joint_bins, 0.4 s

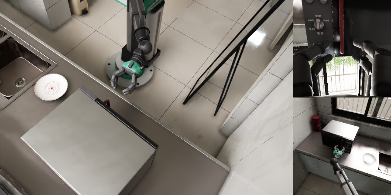R joints -46 96 84 -64 -42 -19, 743 500 209, 95 11 -29, -11 99 0, 45, tips 18 -30 147, 18 30 147, -18 30 147, -18 -30 147. Torso joints 772. Camera 1236 926 1210, -45 -25 -85, -59 81 7

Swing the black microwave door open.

128 128 128 128 128 128 91 128 128 128 128 128 128 128 128 128 128 128 128 96
